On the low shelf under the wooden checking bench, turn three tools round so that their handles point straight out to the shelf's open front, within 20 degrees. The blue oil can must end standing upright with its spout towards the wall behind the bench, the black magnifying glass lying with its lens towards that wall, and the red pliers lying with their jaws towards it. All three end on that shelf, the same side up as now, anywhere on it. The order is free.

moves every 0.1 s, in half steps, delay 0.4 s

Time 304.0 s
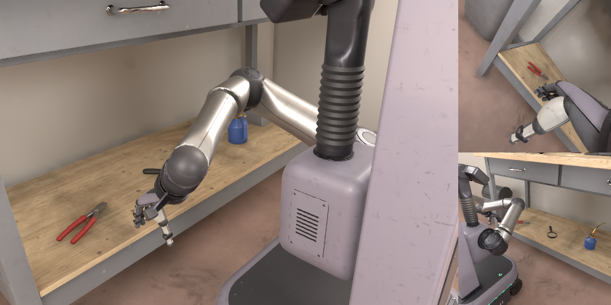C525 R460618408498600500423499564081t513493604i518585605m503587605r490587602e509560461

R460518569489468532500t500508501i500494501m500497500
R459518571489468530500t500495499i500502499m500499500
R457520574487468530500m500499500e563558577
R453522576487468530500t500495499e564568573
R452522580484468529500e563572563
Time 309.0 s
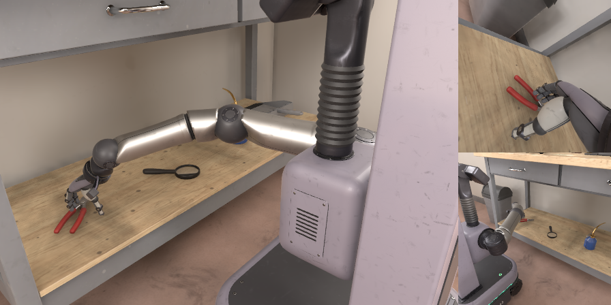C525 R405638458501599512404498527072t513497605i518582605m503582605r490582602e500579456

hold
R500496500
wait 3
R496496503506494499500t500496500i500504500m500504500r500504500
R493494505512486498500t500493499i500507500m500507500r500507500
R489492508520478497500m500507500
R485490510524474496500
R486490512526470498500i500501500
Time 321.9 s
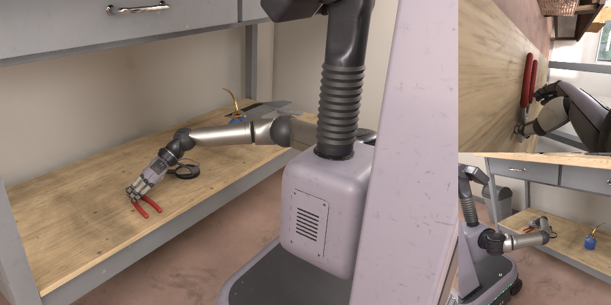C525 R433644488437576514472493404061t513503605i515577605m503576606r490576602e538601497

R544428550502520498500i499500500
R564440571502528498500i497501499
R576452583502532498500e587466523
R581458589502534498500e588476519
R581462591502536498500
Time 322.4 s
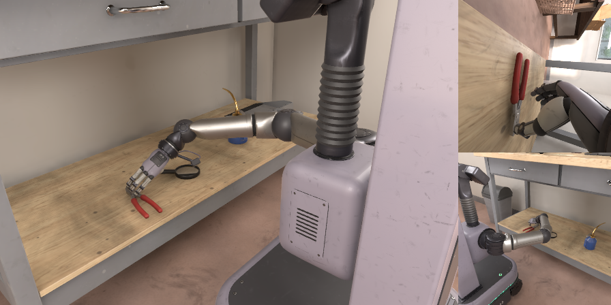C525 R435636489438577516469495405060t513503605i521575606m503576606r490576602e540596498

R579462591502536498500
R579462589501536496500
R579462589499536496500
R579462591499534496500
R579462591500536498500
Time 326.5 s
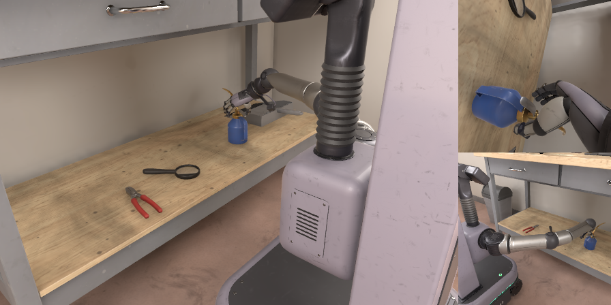C525 R506621588491581558401500485060t513503605i518575605m503576606r490576602e568586504

Rt500511500i500488500m500488500r500489500
Rt500511500i500488500m500488500r500489500
Rt500511500i500488500m500488500r500489500
Rt500510500i500488500m500488500r500488500
Rt500507500i500498500m500499499r500489500
Rt500507499i500497499m500498498r500495499
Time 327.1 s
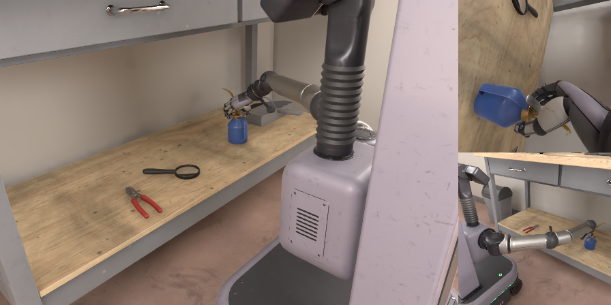C525 R506622589491581558401500485051t513507605i518570605m503571606r490572603e566586504

Rt501517496i500493497m500495497
R500496500t502523493i499487496m500491497r500501500
R500488500t502521494
R500476500t501523493i499484496m501488497r500498500
R500466498t501522494
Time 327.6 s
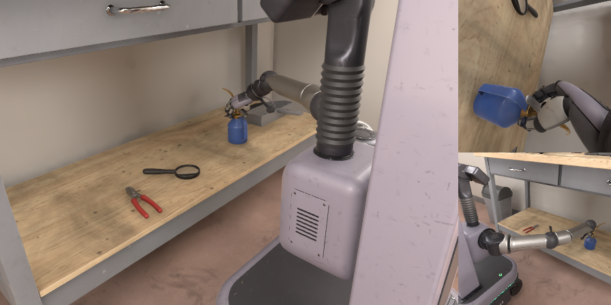C525 R506622589491581558401500485034t513515605i518561606m503563606r490555602e566586504

R500462498
R499470496
hold
hold
Rt500523493
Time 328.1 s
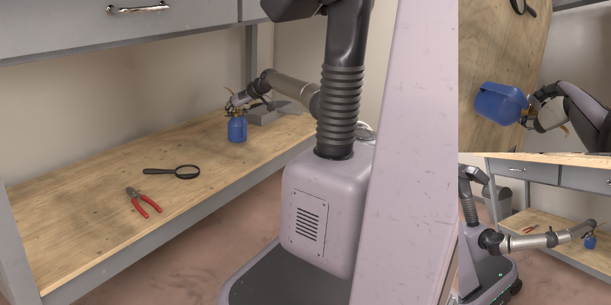C525 R506620589492581558401500485032t514517604i518560605m504562606r490555602e566585504

hold
R502494498
R511496494500494500500
R524496488500486500500
R539498480500476500500
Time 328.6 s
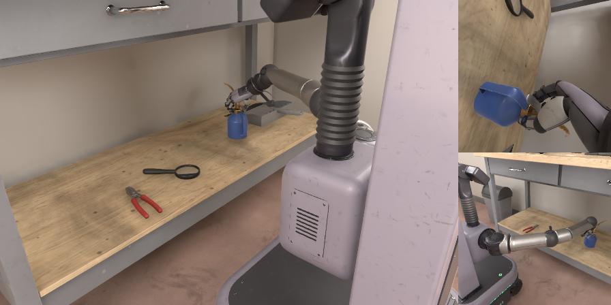C525 R506617589492581558401500485032t514516605i518560605m504562606r490554602e566584504

R551498474500470500500
R556500471500464500500
R560500470500464502500
R556506473500466502500t499524494i500486497
R547510476500470502500
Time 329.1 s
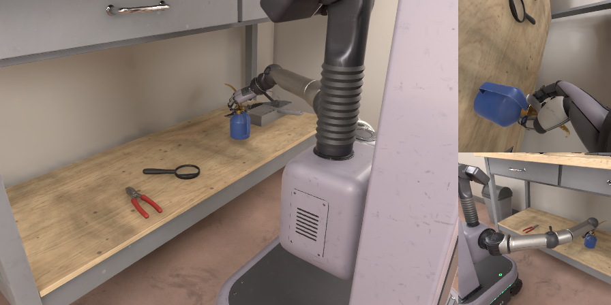C525 R509617587488581557402500478032t514516604i518560605m504562606r490554602e569584504

R532520483500480500500
R519524489500488500500
R507518495
R501506496
hold
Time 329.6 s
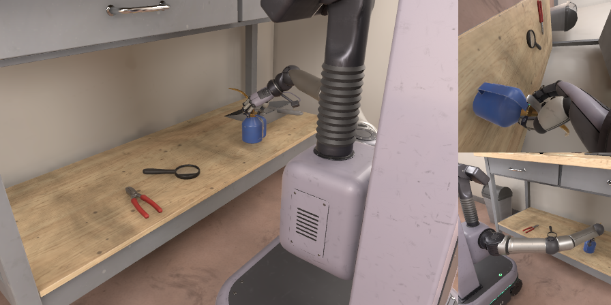C525 R521619582473581552411499454032t513516605i519560605m504562606r490554602e578586503

hold
hold
Rt501519496i499490498m500492498
R502494498t500506499i500497499m500497499
R506480487t500499500i500501500m500501500r500501500e524502496
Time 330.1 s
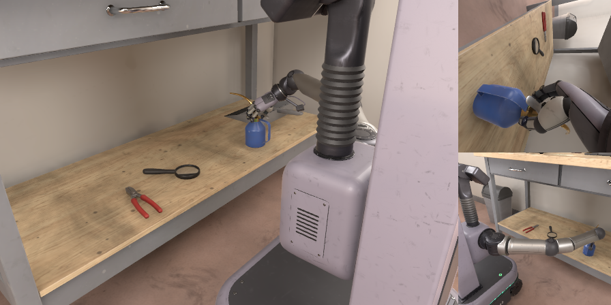C525 R523622580470581550414499450032t512516605i519559605m504562606r490554602e579588503

R512460476t500498500i500502500m500502500r500503500
R522432460t500497500i500503500m500503500r500504500
R526418447500504498500t500495500i500507500m500506500r500509500
R517424439498516498500t500489500i500514500m500513500r500517500
R498442438495530497500t500483500i499520500m500519500r500525500
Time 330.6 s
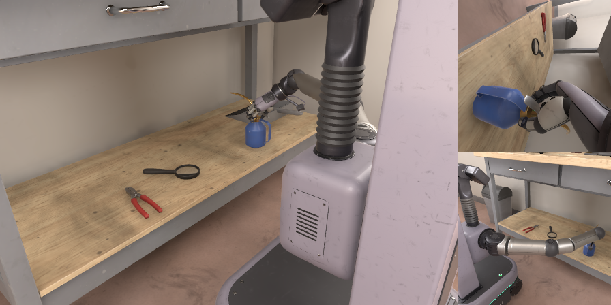C525 R524621579470581550414499450034t512514605i519560605m504563606r490555602e580588502

R479466447493538497500t501480498i499519499m500520499r500522500
R467486457491542497500i499512499r500514500
R460504466491544497500i500507498r500507500
R459512470492544499500r500505500
R457514472492544499500
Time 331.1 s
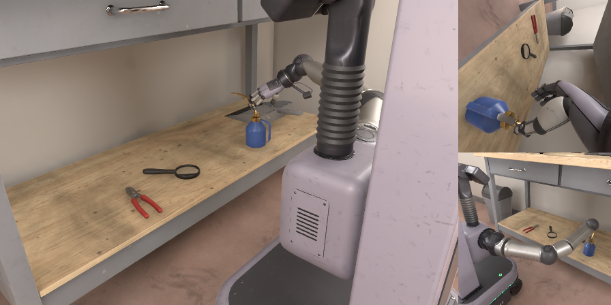C525 R527606568477582552408500460068t512499605i518579606m504580606r489578603e596585497

R458516474492544501500i500501500
R456516475492546501500
R456516477492546501500
R456514477492544501500
R458516476490544504500
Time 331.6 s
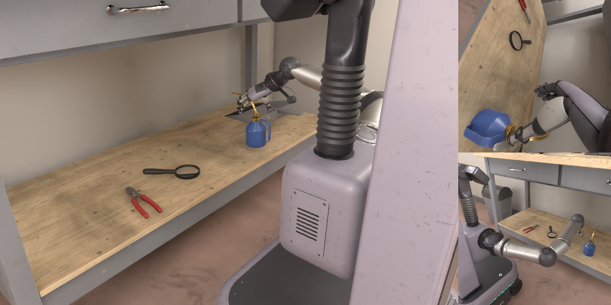C525 R519608561496586552400501492081t513489603i518589604m504589605r489590602e599585496

R458516474490544504500e462500516
R458518476492546503500
R458516476493546505500
R458516478495546505500
R458516476495544505500
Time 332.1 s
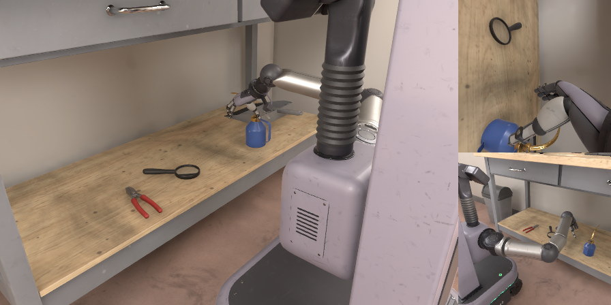C525 R510612555512589545403500526081t513489603i518589604m504589605r489590602e594584498

R458518476495544505500
R458516476493544507500
R460516478493546507500
R460516478495546507500
R460516476495544507500
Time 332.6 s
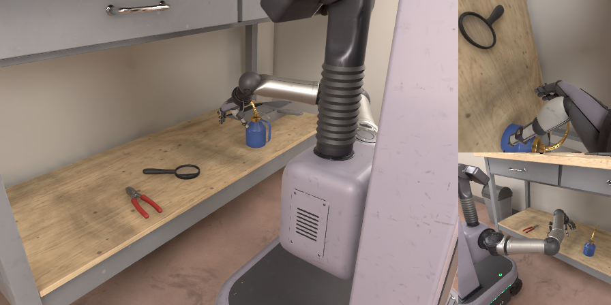C525 R501616550523591534418500557081t513489603i518589604m504589605r489590602e584583501

R460516476497544507500
R460516478497544507500e431504501
R460516478497544507500e433508498
R460518476497544509500
R460516476497544509500
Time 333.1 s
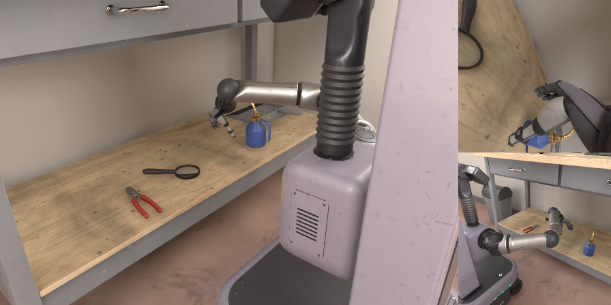C525 R493620544527594520442499581081t513489603i518589604m504589605r489590602e570581503

R460518476497544509500
R462516476499544508500
R462516476499544508500
R462516476501544508500
R460516476501544508500e433514476
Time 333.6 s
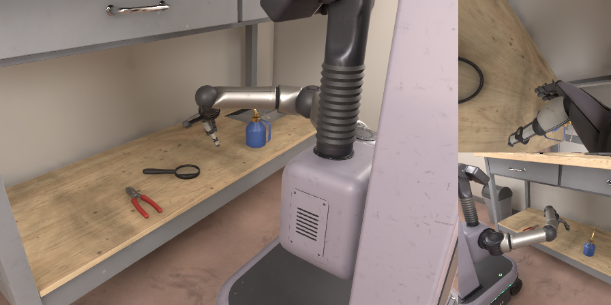C525 R484624539527596508473499596081t513489603i518589604m504589605r489590602e556582503

R462516476502544510500e435516476
R462516476502544510500e433516472
R462516476503544508500e434514466
R462518476503544508500e433518462
R462520476503542508500
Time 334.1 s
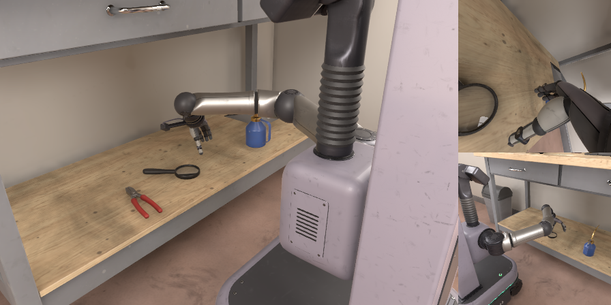C525 R475628534522597500507499600081t513489603i518589604m504589605r489590602e541584499

R464524477503540508500
R473532482505532505500
R482534487503524504500
R491526491503514504500
hold
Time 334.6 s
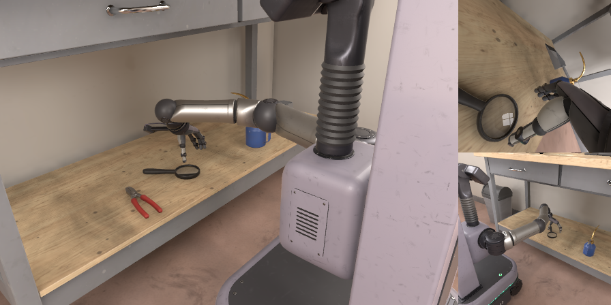C525 R466633528515599495540499592081t513489603i518589604m504589605r489590602e526588491

R498502498
hold
R500498500
hold
hold
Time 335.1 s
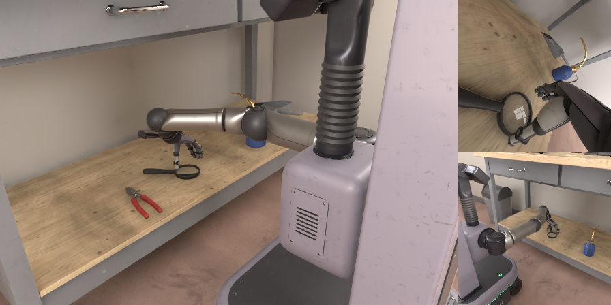C525 R463639526511599495552499585081t513489603i518589604m504589605r489590602e518591485

hold
R502498502
hold
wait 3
Ri500501500
Rt500497499i500505498m500502499
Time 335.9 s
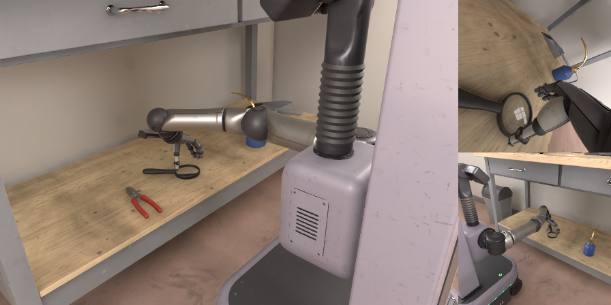C525 R463639526511599495552499585081t513489603i518589604m504589605r489590602e518591485

Rt500490495i500511494m500508496r500504497
Rt499485491i499514491m500514492r500512493
Rt499484488i500515489m500514490r500514490
Rt500490491i500513489m500513490r500515489
Rm500509493
Rt500498497r500506495
hold
R498500498t500502503i500494505m500495505r500494505
R494514499t500510509i500488509m500488509r500489509
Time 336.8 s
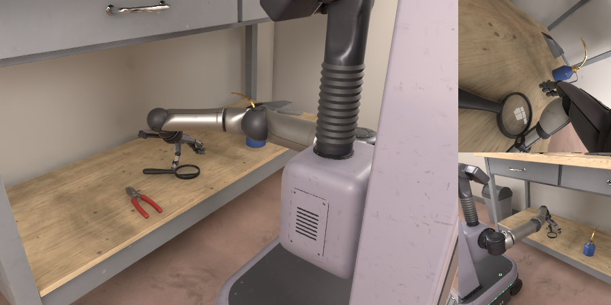C525 R463639526511599495552499585081t512471591i518606594m504606595r489605593e518591485

R491528497t500507507i500499500m500499500r500495504
R490534498t500508505i500497501m500498500r500496502
R491530497t500501500i500496503m500496503r500497502
R494518499i500497503m500496504
Rt501500500i500497502m500496503
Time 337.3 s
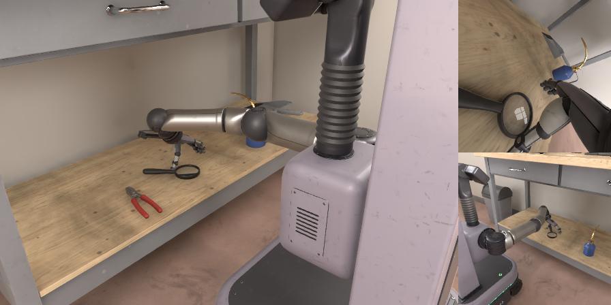C525 R463639526511599495552499585081t513472593i518604595m504605596r489605593e518591484

Rt500502502i500498502m500497502
Rt500505503i500496502m500497501
Rt499500500i500499501m500499501
Rt500502500i500498501m500499500
Rt500499499i500500501r500499501
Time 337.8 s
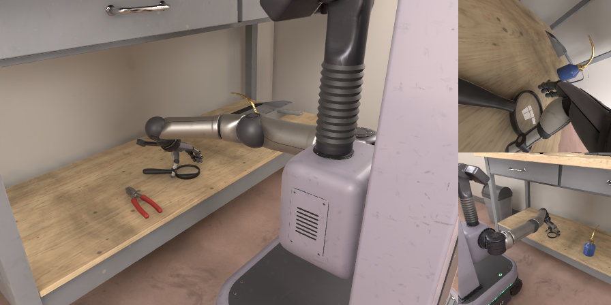C525 R461645526511599495552499585081t513478597i518600597m504601599r489600597e515594481

Rt500507504i500491505m500491505r500490505
Rt500510505i500487505m500489505r500487505
Ri500485504m500489504r500487504
Rt500507503i500490502m500489502r500490501
Rt500508502i500497501m500494501
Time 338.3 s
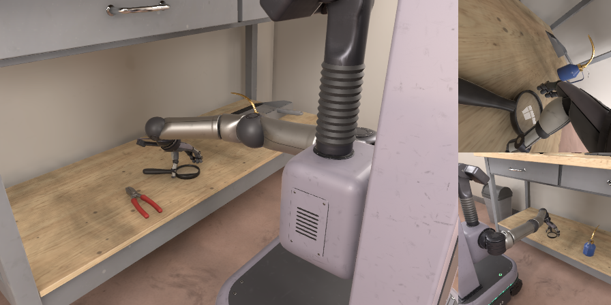C525 R461645526511599495552499585081t513481598i518597600m504598600r489599598e515594481

Rt500496498m500495500r500495500
Rt500504501i500494501m500499500r500495500
Rt500514503i500487501m500496500
Rt500527504i500484501m500494500
Rt500528503
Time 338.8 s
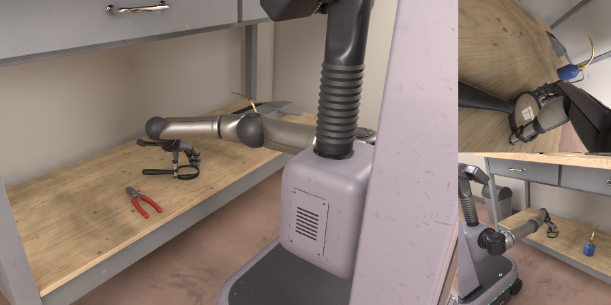C525 R461645526511599495552499585080t513491604i518583605m504584606r489582602e515594481

R500492500t501530504i499481500m500490500r500496500
R500480500t501529503
R500468500m500489500
R500460500
R500466500
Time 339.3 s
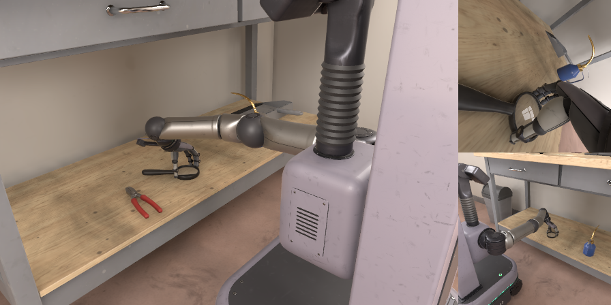C525 R461645526511599495552499585077t512492604i518581605m504583605r489577602e515594481

R500478500
hold
hold
hold
R500498500500492500500
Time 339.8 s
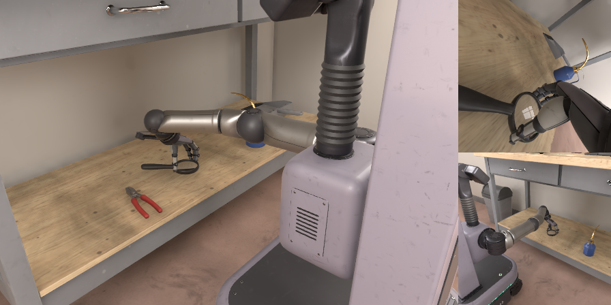C525 R461639526511599495552499585077t512492604i518580605m504582605r489575602e515591482

R500498502500480500500e526502524
R501498506500470500500
R501496506500462500500
R501496508500458500500
R501498508500456500500
R501498508500456500500e544500534
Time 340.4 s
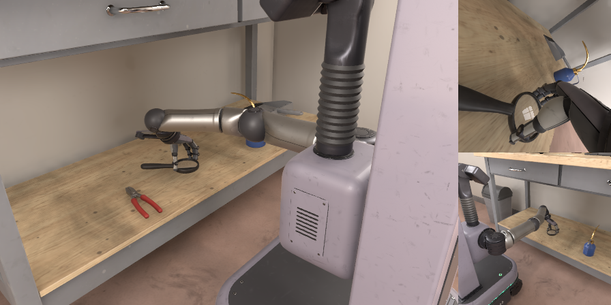C525 R461639527512599495548499588077t513492604i518580605m504582605r489575602e517591483

R499498508498456500500e545500527
R499498508498454502500e545500527
R501498508500454502500e545498527
R501498508500454500500e544498523
R501498508500456500500e540498520
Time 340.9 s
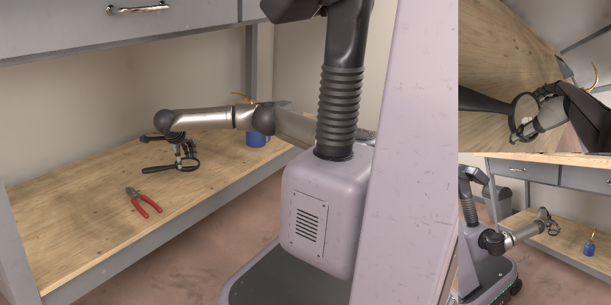C525 R461639528513599499519498598077t513492604i518580605m504582605r489575602e526590491

R501498508500456500500e540498520
R501498508500456500500e539500518
R501498508500456500500e539502516
R499496508500456502500
R501496508500454502500
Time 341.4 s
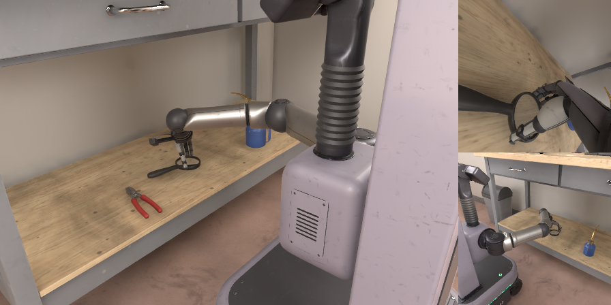C525 R461639531512599503484499599077t513492604i518580605m504582605r489575602e535590497

R501496508500454500500
R502498510500456500500
R499498508500456500500
R501498508500456500500
R501496508500454500500
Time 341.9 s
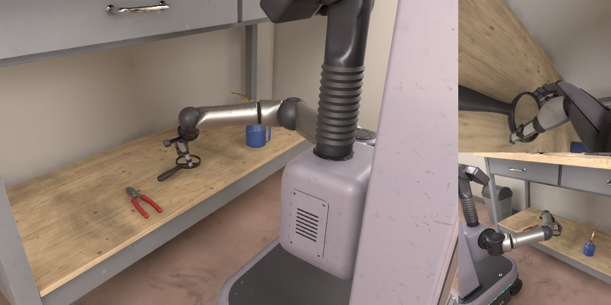C525 R461639533510599507451499587077t513492604i518580605m504582605r489575602e544590500

R502496510500454502500e523510505
R502498510500454502500e517510505
R501500508500456500500e513510504
R501498508500456500500e510510500
R501498508500456500500
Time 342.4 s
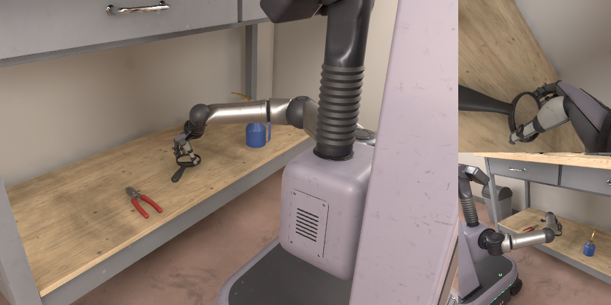C525 R461639535508599510425499566077t513492604i518580605m504582605r489575602e550590502

R502498510500454500500
R502502510500454500500
R502500510500454500500
R501500508502454500500
R501502508502454500500
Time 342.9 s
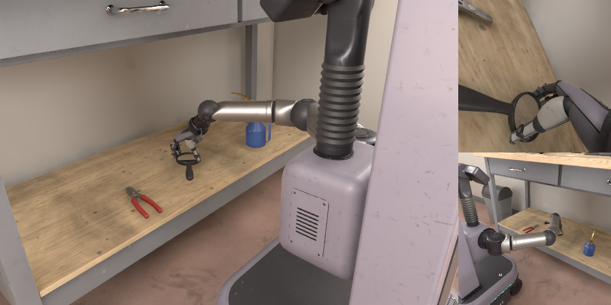C525 R461639537503599512407499536077t513492604i518580605m504582605r489575602e553592502

R499504508502454500500
R502506510500456500500
R501508508500458502500t501528503e464520489
R501512506500464502500
R501518504502474500500
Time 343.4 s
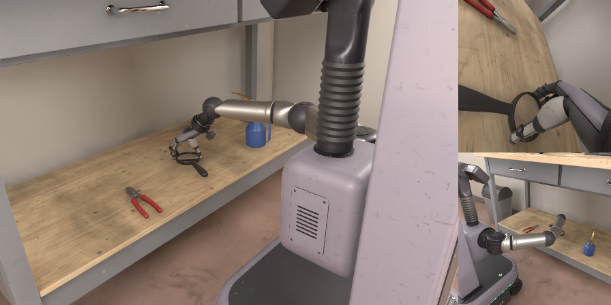C525 R461640539499599512400499502077t513492604i518580605m504582605r489575602e551594502

R500520502502482500500
R500516500
hold
Rt500528503r501497500
hold
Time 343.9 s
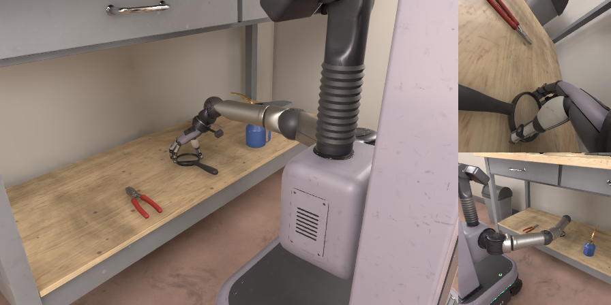C525 R461644541495599511404498472077t513492604i518580605m504582606r489575602e543598499

hold
R500498500t500514503i500491501m500495500r500499500
R500494500t500501500i500501500m500501500r499500500
R500476500t500499499i500502500m500502500r500502500
R504454497t500497499i500503500m500503500r500504500
R516430485t500496498i500503500m500504500r500505500
R534418470t500491495i500514495m500514495r500517498
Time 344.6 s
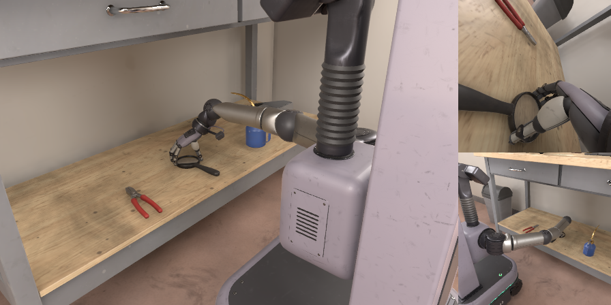C525 R461645541495599512405499469077t513491604i518580605m504581606r489575602e542598499

R555420451t500491495i500515494m500514495r500520495e603474524
R575430434t500495497e620484520
R585442424m500504498r500508497
R585446424
R573456434
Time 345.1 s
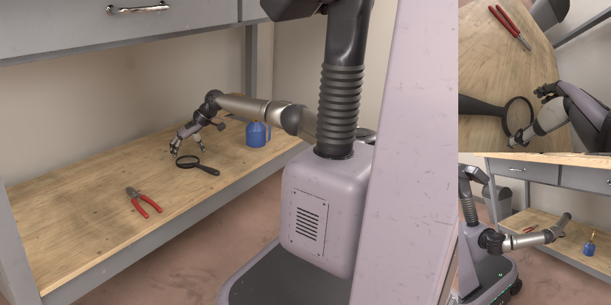C525 R464635539495599512405498469081t513485601i518587604m504589605r489583602e548594501

R557466449
R534480468
R516490485
hold
hold
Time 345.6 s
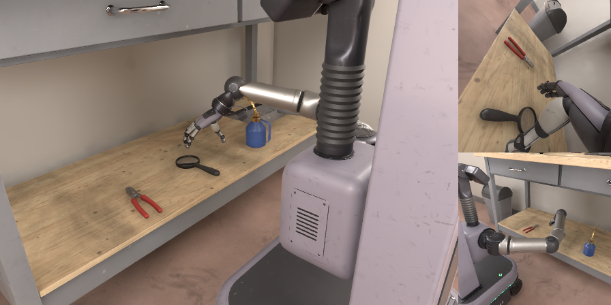C525 R481622524494599512405498469081t513481598i518598599m504599600r489599597e573590503

hold
hold
hold
hold
hold
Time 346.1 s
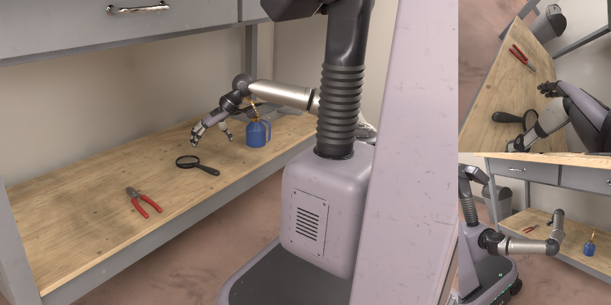C525 R485620521495599512405498469081t513481598i518598599m504599600r489599597e578589503

hold
hold
hold
hold
hold
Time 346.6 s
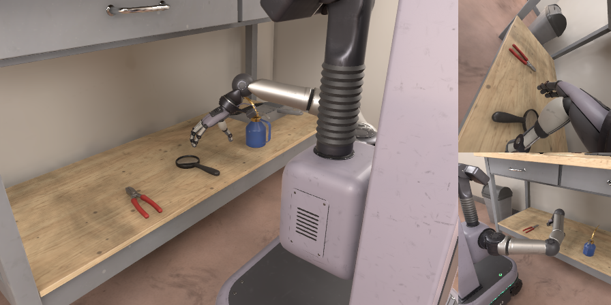C525 R485620521495599512405498469081t513481598i518598599m504599600r489599597e578589503

done
